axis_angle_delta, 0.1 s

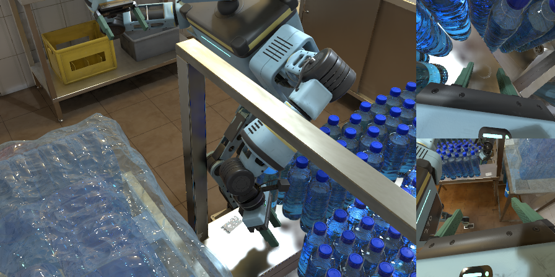R 438 -70 366, -5 81 -59, 99 13 9, 110. L 385 584 57, -34 37 -87, 73 69 1, 52. Camera 887 1053 949, -41 -64 -65, -83 55 -1

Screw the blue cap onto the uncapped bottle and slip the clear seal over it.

right position: 0.0 0.0 0.0
left position: 0.0 0.0 -0.7; rotation: -0.40 -0.75 -0.53 0.2
